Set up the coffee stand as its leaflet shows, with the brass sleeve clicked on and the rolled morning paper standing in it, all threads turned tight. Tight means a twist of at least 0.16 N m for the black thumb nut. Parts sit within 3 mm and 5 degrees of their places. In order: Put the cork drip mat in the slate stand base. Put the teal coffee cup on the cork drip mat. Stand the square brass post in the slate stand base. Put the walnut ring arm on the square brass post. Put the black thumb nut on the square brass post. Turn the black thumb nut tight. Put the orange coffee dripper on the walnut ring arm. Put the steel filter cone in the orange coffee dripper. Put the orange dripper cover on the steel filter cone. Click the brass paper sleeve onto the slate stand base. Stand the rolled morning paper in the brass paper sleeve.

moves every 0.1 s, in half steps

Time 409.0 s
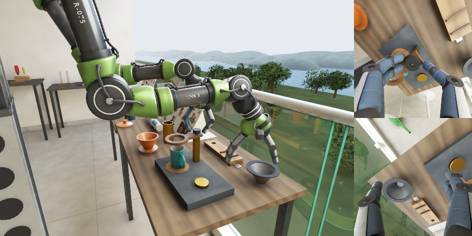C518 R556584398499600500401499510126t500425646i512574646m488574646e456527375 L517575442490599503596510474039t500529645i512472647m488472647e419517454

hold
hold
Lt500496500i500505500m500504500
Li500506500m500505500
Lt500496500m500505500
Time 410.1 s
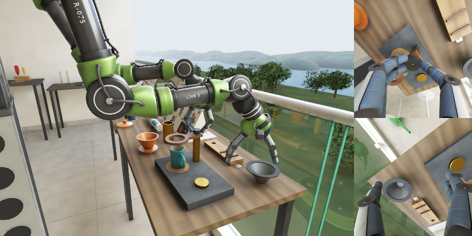C518 R556584398499600500401499510126t500425646i512574646m488574646e456527375 L517575442490599503596510474024t500522645i512482647m488480647e419517454

Lt500474488i500520492m500520492
L498496500500504500500t500476489
L496496498500522502500m500520492
L496498498500546502500
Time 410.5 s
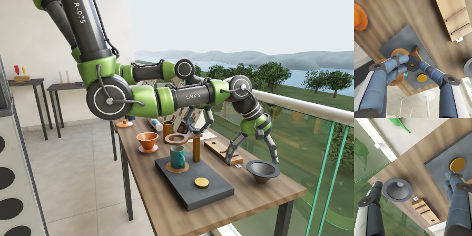C518 R557584398499600500401499510126t500425646i512574646m488574646e456527375 L517575442490599504595511472021t500520644i512483646m488481646e419517454

L494498498500574502500i500519492
L496498498500592500500
L496498498500604500500
L496498498498608500500
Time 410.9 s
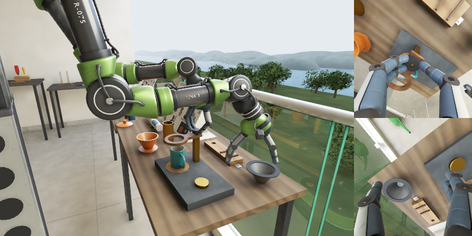C518 R556584398499600500401499510126t500425646i512574646m488574646e456527375 L516575442491599508574512434021t500520644i512483646m488481646e421515456

L496498498498610500500
L496498500498610500500
L496498500498608500500
L496498500498602500500
